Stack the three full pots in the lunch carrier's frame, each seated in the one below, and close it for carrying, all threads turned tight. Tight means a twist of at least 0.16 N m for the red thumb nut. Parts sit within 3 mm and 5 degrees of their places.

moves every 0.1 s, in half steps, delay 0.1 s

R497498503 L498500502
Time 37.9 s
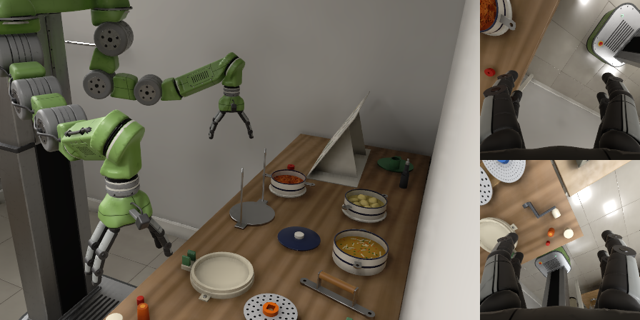C523 R452629434501600500421501439126t518426647i518574647m482574647r482426647e404583493 L498638644501600500401500490126t518574647i518426647m482426647r482574647e423599644

Rt500498499i500503499m500503499r500497499
Rt500490495i500510495m500510495r500490495
Rt500481488i500520489m500520489r500480489
Rt500476483i500524484m500524484r500476484
Rt500481485i500520486m500520486r500480486
Rt500491491
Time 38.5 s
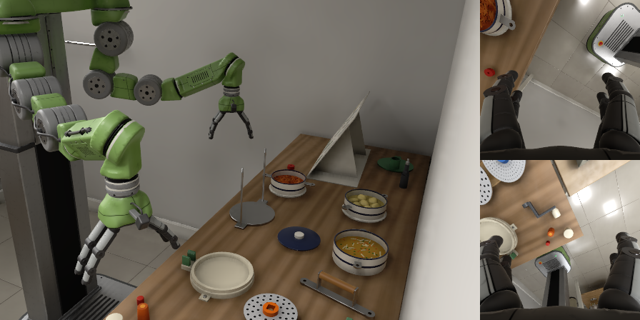C523 R452629434501600500421501439126t518402630i518597633m482597633r482403633e404583493 L498638644500600500401500490126t518574647i518426647m482426647r482574647e423599644

hold
Rt500500499
hold
Lt500502499i500498499m500498499r500502499
Lt500510495i500490495m500490495r500510495
Lt500519488i500480489m500480489r500520489
Lt500523483i500476484m500476484r500524484
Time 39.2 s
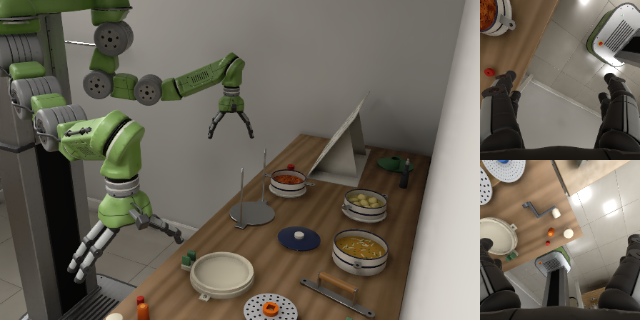C523 R452629434501600500421501439126t518399627i518602629m482602629r482398629e404583493 L498638644500600500401500490126t518583642i518417642m482417642r482583642e423599644

Lt500518485i500480486m500480486r500520486
hold
Li500495496m500495496r500505496
hold
Rt500501501i500499500m500499500r500501500 Lt500499500
R498500508500508498500t500507506i500493504m500493504r500507504 L499496494498506498500t500494505i500507504m500507504r500493504
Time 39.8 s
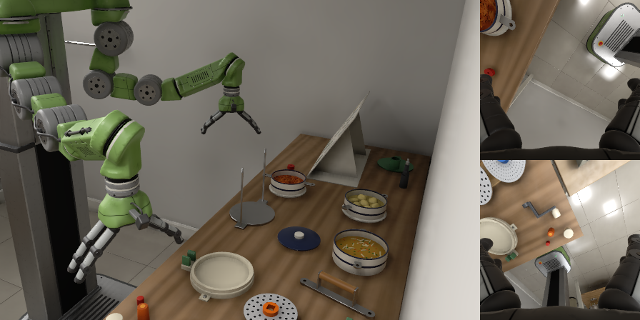C523 R452629434501600500421501439126t518399627i518602629m482602629r482398629e404583493 L498638644500600500401500490126t518601627i518398629m482398629r482602629e423599644

R499502514501518496500t500512510i500487508m500487508r500513508e500508502 L500492480499514496500t500488510i500513508m500513508r500487508e501510494
R499508524501534494500t500504503i500495504m500495504r500505504e494530517 L499488457498528491500t500487511i500513508m500513508r500487508
R500512537502548492500t500513507i500480511m500480511r500520511e489548522 L500482434497542485500t500499501i500501501m500501501r500499501
R501516543504558491500t500503502i500497501m500497501r500503501 L502478416496554481500t500491505i500514507m500514507r500486507
R503514544506562489500i500499500m500499500r500501500e495530513 L502474406496560479500t500497502i500504503m500504503r500496503e492522480
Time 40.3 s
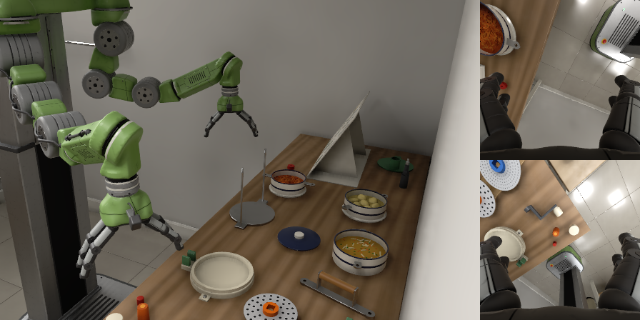C523 R453632439506600500407505463126t518412636i518587639m482587639r482414639e401592497 L498636633508600497401509514126t518591636i518409636m482409636r482591636e421602641

R502516546508564490500i500505497m500505497r500495497 L501474400499564477500t500491505i500515507m500515507r500485507
R500516545508564491500 L504474398501564476500t500482507i500530509m500530509r500470509
R500518545508562491500 L504476398505564477500t500499501i500504502m500504502r500496502
R503516544510562490500 L504472398507564477500t500506498i500489496m500489496r500511496
R502518546512562490500 L504472397509566479500i500481493m500481493r500519493
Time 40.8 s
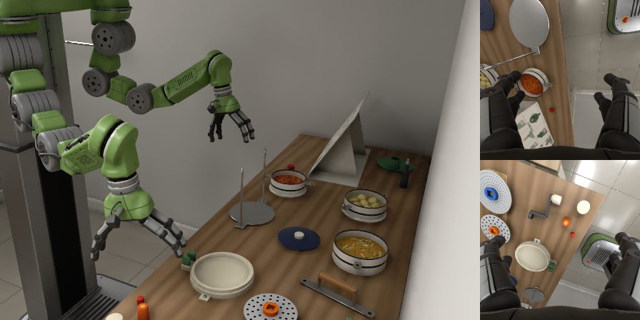C523 R454636449514599500402514514126t518411637i518589637m482589637r482411637e398601504 L499630609523597491424524560126t518575644i518433646m482433646r482567646e420605636

R502516546514562491500 L504472395510566484500
R502516546514562491500 L504472395511564486500
R503516544516562491500 L504472395513564488500
R503516544516562491500 L504472397514564491500
R503516542518560492500 L506472397514566493500e534456448
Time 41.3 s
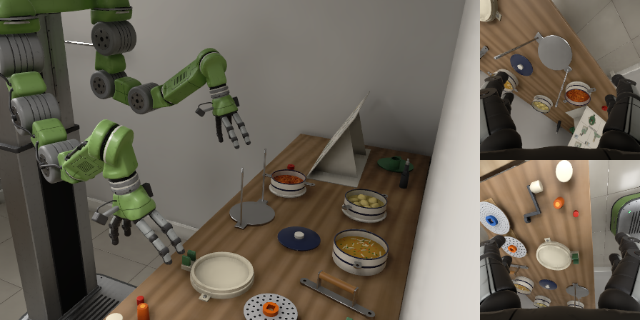C523 R455641462524597501430516570126t518411637i518589637m482589637r482411637e393614513 L501622578529594484480522596126t518586640i518414639m482414639r482586639e426599623

R500514537516550493500 L505472401512562492500e532454448
R500508527511536494500 L505474409512558492500
R501504516507520495500 L504478427508546491500
R498500508 L502484451505532495500
L501492476503518497500
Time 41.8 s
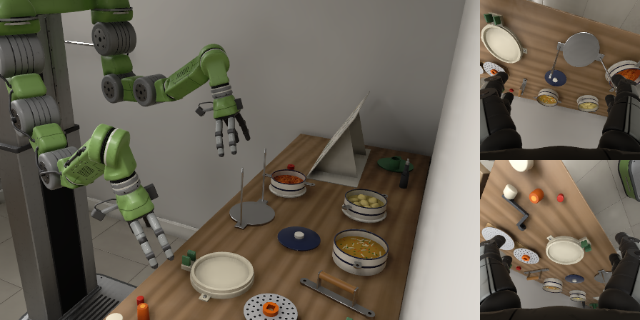C523 R456644468530595502459511590126t518411637i518589637m482589637r482411637e390619517 L502616554527594481530510595126t518586640i518414639m482414639r482586639e433590611

R497496503500500500500
hold
R499498504
hold
R500498502
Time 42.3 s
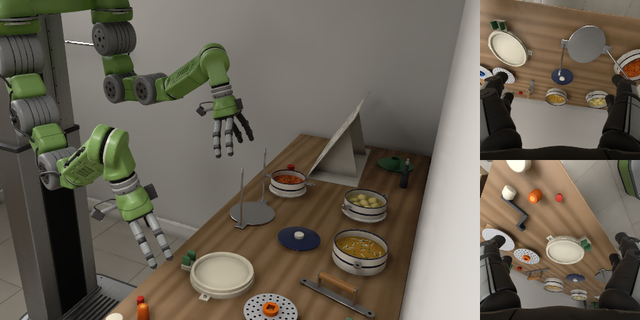C523 R456644468530595502459511590126t518411637i518589637m482589637r482411637e390619517 L503616552527594481535509593126t518586640i518414639m482414639r482586639e433589611

hold
hold
R497496503 L497498505
hold
hold
R499496504
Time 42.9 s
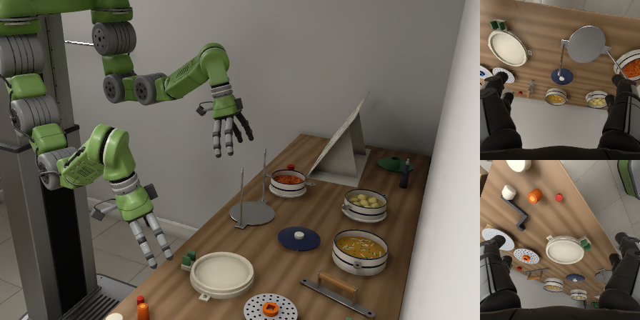C523 R456643469530595502459511590126t518411637i518589637m482589637r482411637e390619517 L502615553527594481535509593126t518586640i518414639m482414639r482586639e433589611

hold
hold
B504500503
B511500507
B519500512
B526500517
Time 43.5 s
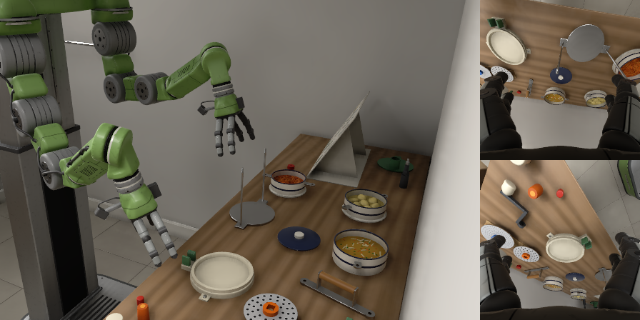C523 R461643469530595503457511590126t518411637i518589637m482589637r482411637e395619516 L506615554527594481533509594126t518586640i518414639m482414639r482586639e437589610

B533500522
B539500525
B544500528
B548500531
B552501534
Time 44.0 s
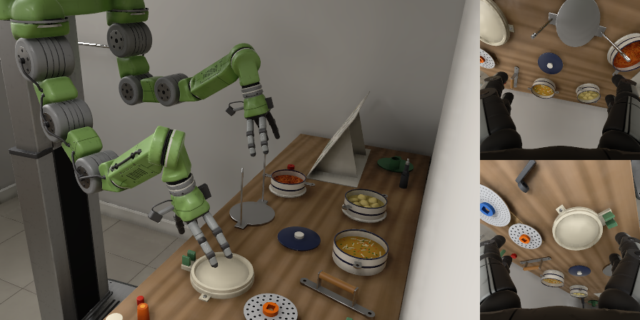C523 R493643471530595506449511585126t518411637i518589637m482589637r482411637e422619511 L530615559529594484524509597126t518586640i518414639m482414639r482586639e455589610

B554501536
B555501536
B555501536
B555501536
B553501535
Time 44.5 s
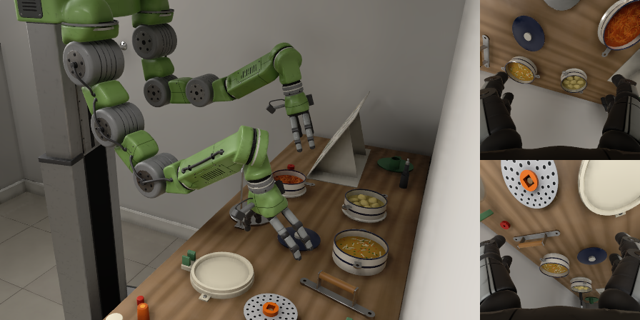C523 R537644479528595509438511578126t518411637i518589637m482589637r482411637e461619510 L562616572531594488511509599126t518586640i518414639m482414639r482586639e480589612

B549500532
B545500529
B540500527
B535500523
B529500519
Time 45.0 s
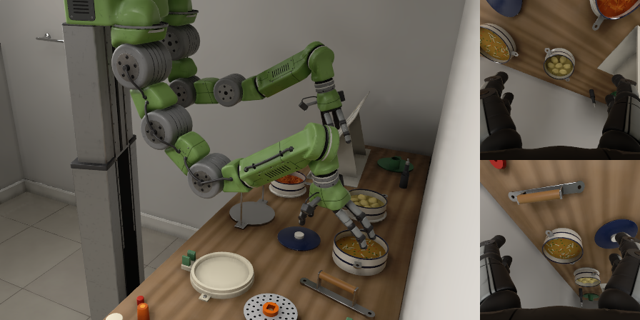C523 R570644490527595512430511571126t518411637i518589637m482589637r482411637e491619513 L585616584532594491501509600126t518586640i518414639m482414639r482586639e499589616

B522500514
B514500510
B506500504
hold
hold
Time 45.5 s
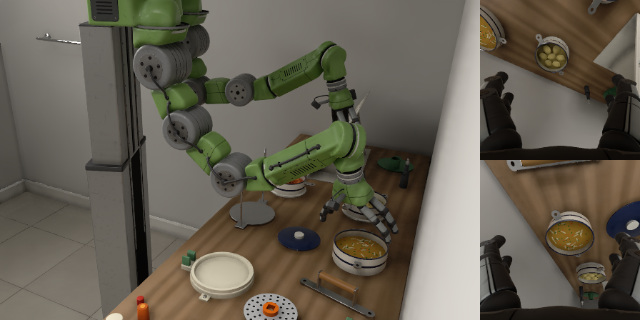C523 R579644493527595513428511569126t518411637i518589637m482589637r482411637e499619514 L592616588532594492498509600126t518586640i518414639m482414639r482586639e505589617

hold
hold
hold
R500502508502508500500 L505514497500504500500
R497504514506516499500 L504528491502508498500
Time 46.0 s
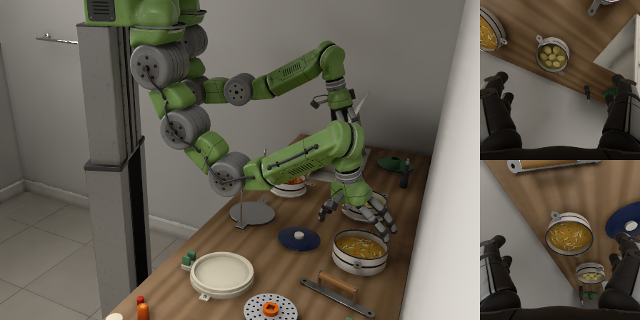C523 R579644494527595513430510570126t518411637i518589637m482589637r482411637e499619514 L592617588532594491499509600126t518586640i518414639m482414639r482586639e505590617

R494506519508522500500 L506548483503512495500
R493506521510526500500 L509564477505516495500
R495508522512528501500 L514578472506520493500
R500508520513528499500 L517582471506522493500
R500506518508524500500 L517582471506520493500
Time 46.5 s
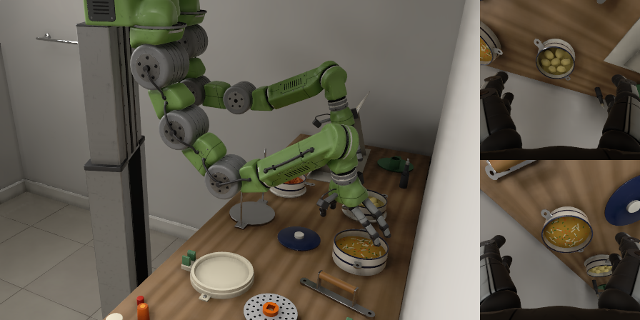C523 R579646498531594515448503585126t518411637i518589637m482589637r482411637e497623516 L595634582534594491514504599126t518586640i518414639m482414639r482586639e505598615

R497504516506518499500 L514574474506518493500
R496500509504510499500 L508554481503514495500
R497500505 L504534489503508497500
L503514497500504498500
L500506500
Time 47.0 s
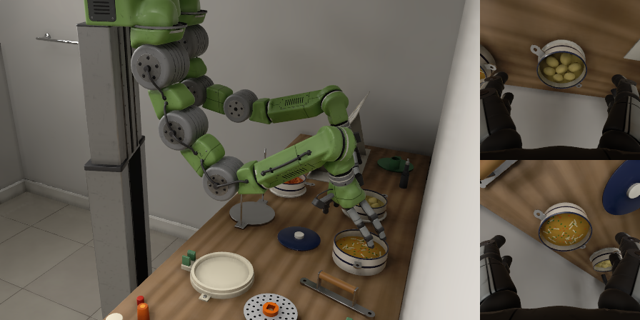C523 R579647500532593516456500590126t518411637i518589637m482589637r482411637e495624517 L598647577536593491525500597126t518586640i518414639m482414639r482586639e506602613

hold
hold
L498498502
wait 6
R502508509 L506510501
R511522517 L514522501
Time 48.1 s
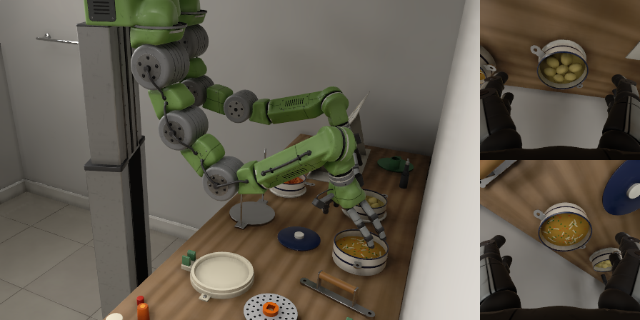C523 R579647501532593516455500589126t518411637i518589637m482589637r482411637e495624518 L599648577536593490525500597126t518586640i518414639m482414639r482586639e506603613

R521536525 L524538501
R529546529500502500500 L533546501
R528550531 L533552499500502498500
R525550528 L531550499500502498500
R520544521500500500500 L521546498
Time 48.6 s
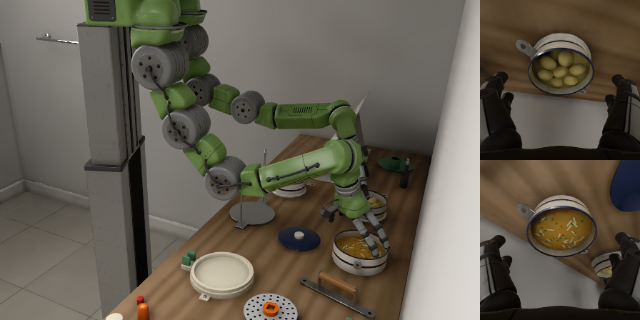C523 R586660507532594516456500590126t518411637i518589637m482589637r482411637e496625521 L607660576536593491526500597126t518586640i518414639m482414639r482586639e512603612

R514540513 L513540499
R507532508 L506532499
R503526505 L504524501
R502514502 L502512500
L500506502
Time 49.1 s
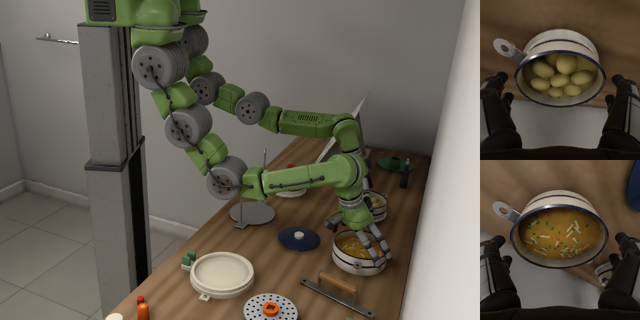C523 R589668509531594516456500590126t518411637i518589637m482589637r482411637e497625522 L610668576536593491526500597126t518586640i518414639m482414639r482586639e515603611

hold
R498498502
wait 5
L496496501
hold
L498498502
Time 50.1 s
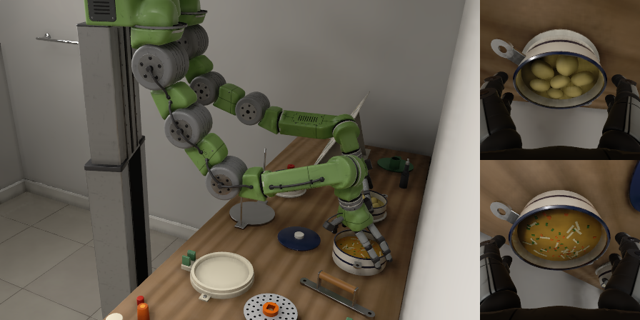C523 R589668509532594516456500590126t518411637i518589637m482589637r482411637e496625522 L610668575536593491526500597126t518586640i518414639m482414639r482586639e515603611

hold
Rt500501502i500497502m500497502r500503502 Lt500495503i500502502m500502502r500498502
R498500502t500504503i500495503m500495503r500505503 L498500502t500493504i500505503m500505503r500495503
Rt500504503i500495503m500495503r500505503 Li500505503m500505503r500495503
Rt500506504i500496503m500496503r500504503 Lt500496502i500506503m500506503r500494503
Ri500497503m500497503r500503503 Li500504503m500504503r500496503
Rt500504502i500497502m500497502r500503502 Lt500499501i500504502m500504502r500496502
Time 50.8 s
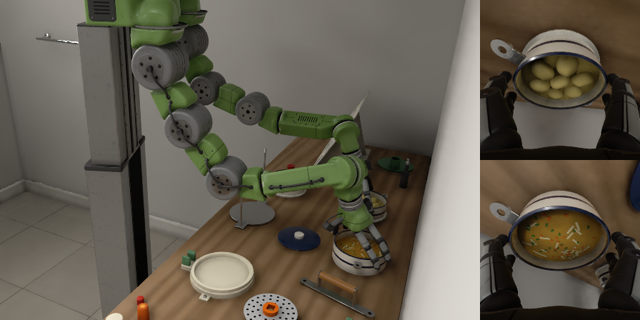C523 R589668509532594516456500590126t518417641i518584640m482584640r482416640e496625522 L610668575536593491526500597126t518579644i518420643m482420643r482580643e515603611

Rt500504502i500495503m500495503r500505503 Lt500499501i500504502m500504502r500496502
Rt500503502i500494503m500494503r500506503 Lt500498502i500505503m500505503r500495503
Lt500497502i500503502m500503502r500497502
Rt500502501i500496502m500496502r500504502 Lt500496502i500503502m500503502r500497502
Rt500503501i500497502m500497502r500499499 Lt500495501i500505501m500505501r500495501
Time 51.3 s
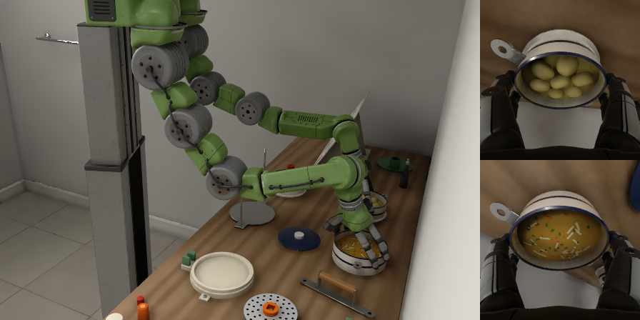C523 R589668509532594516456500590126t518421644i518578644m482578644r482421644e496625522 L610668575536593491526500597126t518576646i518425646m482425646r482575646e515603611

Rt500503502i500502499m500502499r500498499 Lt500496500i500505500m500505500r500495500
Rt500499499i500501500m500499500r500501500 Lt500501499i500499500m500503500r500499500
Rt500511504i500481506m500481506r500520507 Lt500489503i500518505m500518505r500481505
Rt500525506i500459508m500459508r500541509 Lt500475506i500540507m500540507r500460507
Rt500536506i500445505m500445505r500554506 Lt500463506i500557503m500557503r500442503
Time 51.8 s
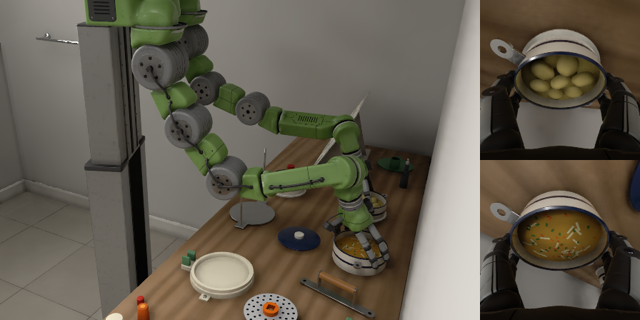C523 R589668509532594516456500590126t519424645i518576645m482576645r482423644e496625522 L610668575536593491526500597126t519572647i518429647m482430647r482571647e515603611

R498498502t500535506i500448505r500554506 L498498502t500464505i500555502
R498486502 L498486502
R497468503m500448505 L498468502
R498438508e509492498 L497442503500498498500e502478500
R494416517500502498500 L494420507500494500500
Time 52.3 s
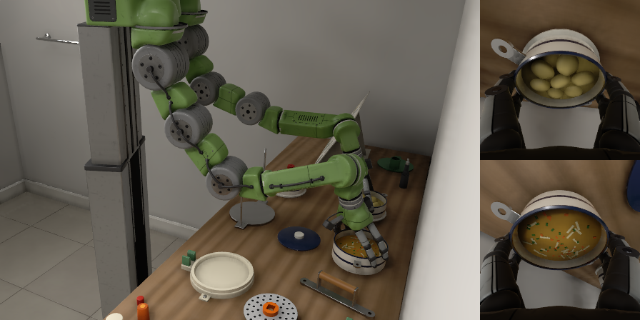C523 R589665509531594516456500590126t519425645i518574645m482575645r482425645e497625522 L610665575536593491526500597124t519570647i518431648m482431648r482570647e514602611

R484404537500504498500 L491402512498486500500
R477402558500506500500 L491390521498478498500
R477404571500506500500 L491388525500472500500
R478406573500506500500 L491388525500470500500
R478414565500504500500 L491388523500470500500
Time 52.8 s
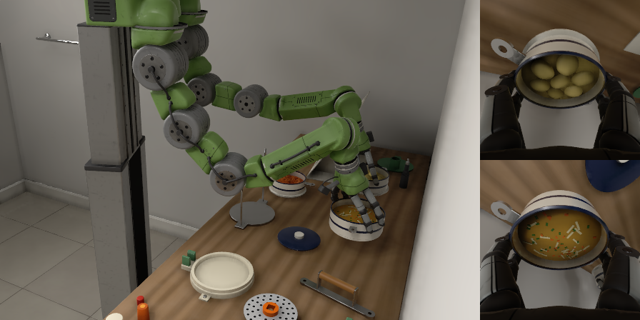C523 R585645519533593514460500591126t519425645i518574645m482575645r482425645e499623525 L608643579538593496511500599124t519570647i518431648m482431648r482570647e513596611

R482424555500504500500 L491390523500470500500
R485446542 L491388523502470500500
R487464530500502500500 L491386525502470500500
R492480517 L488388528500470500500e515430495
R494488507t498534506i501449505m501447505r501552505e504492501 L487390534500468500500e512428501
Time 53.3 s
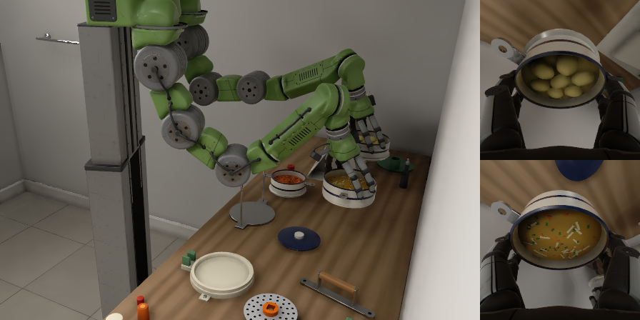C523 R581629532533593513463500593126t519425645i518574645m482575645r482425645e501619530 L606613585537593507482500598124t519570647i518431648m482431648r482570647e516580609

Re504498501 L484398548500466500500e509434506
R495494503e504502499 L479408561500464500500e505442513
R497492503500500500500e506500499 L475424578500464500500e499454522
Re506500499 L470442592500464500500e493466531
L468464601502466500500e488482536
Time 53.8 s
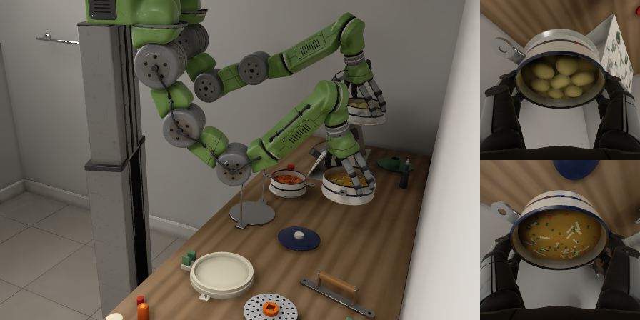C523 R581629533533594513463500593126t519425645i518574645m482575645r482425645e501619531 L602591600534593517454500589124t519570647i518431648m482431648r482570647e515568614

L467480605502468500500t498465505i501555502m501555502r501444502e485494540
L467490607502468500500i501555502m501555502r501444502e487506540
L465494605500470500500i501555502m501555502r501444502e490512539
L469496594500474500500i501555502m501555502r501444502e492508535
Rt499535506i501449505m501447505r501551505 L473496578502478500500i501555502m501555502r501444502
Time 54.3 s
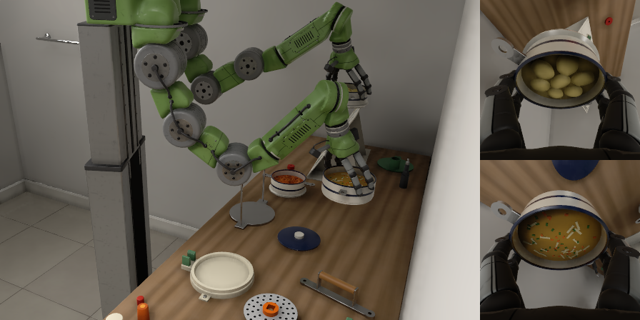C523 R581629533533594513463500593126t519425645i518574645m482575645r482425645e501619531 L594588626528592526432501573124t519570647i518431648m482431648r482570647e511569624

Ri501449505m501447505r501551505 L479496557502482502500i501555502m501555502r501444502
Ri501449505m501447505r501551505 L486496536502488502500i501555502m501555502r501444502
Ri501449505m501447505r501551505 L492496519i501555502m501555502r501444502
Rt498535506i501449505m501447505r501551505e496486501 Li501555502m501555502r501444502e505508503
Ri501449505m501447505r501551505 Li501555502m501555502r501444502
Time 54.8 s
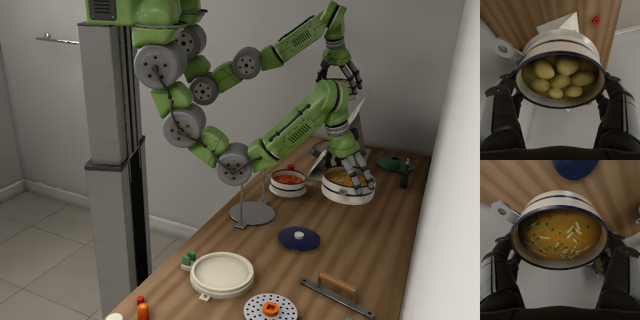C523 R581629533533594513463500593126t519425645i518574645m482575645r482425645e501618531 L591588638524593529424499565124t519570647i518431648m482431648r482570647e510569628

Ri501449505m501447505r501551505 L494496501i501555502m501555502r501444502
Ri501449505m501447505r501551505 Li501555502m501555502r501444502
Ri501449505m501447505r501551505 Li501555502m501555502r501444502
Ri501449505m501447505r501551505 Li501555502m501554502r501444502 B499500500
Ri502449505m502447505r502551506 Li502555502m502554502r502444502 B492499500
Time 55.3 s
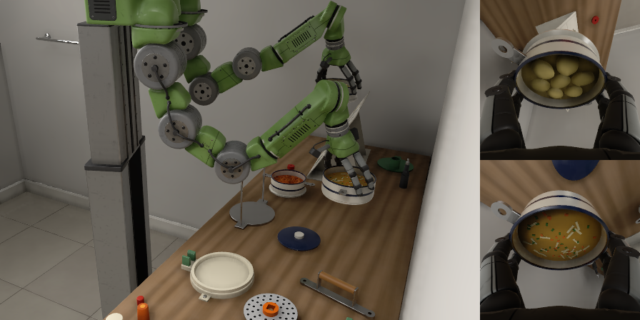C523 R581629533533594513463500593126t519425645i518574645m482575645r482425645e500618531 L591588638524593529424499565124t519570647i518431648m482431648r482570647e510570628

Ri502449505m502447505r502551506 Li502555502m502554502r502444502 B480497500
Ri502449505m502447505r502551506 Li502555502m502554502r502444502 B466494501
Ri502449505m502447505r502551505 Li502555502m502554502r502444502 B454492501
Ri502449505m502447505r502551506 Li502555502m502554502r502444502 B445490501
Ri502449505m502447505r502551506 Li502555502m502554502r502444502 B439489501
